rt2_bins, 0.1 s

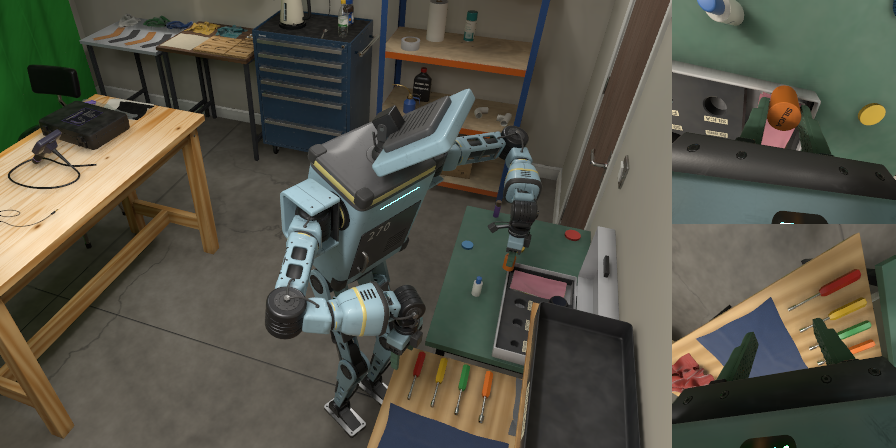R 393 -245 978, 1 0 -100, -22 98 0, 70. L 342 356 931, 0 0 -100, -46 89 0, 36. Base. Camera 959 -985 2192, -58 51 -63, 66 75 0

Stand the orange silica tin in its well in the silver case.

0 128 128 128 128 128 128 94 141 119 129 128 128 128 181 128 128 128
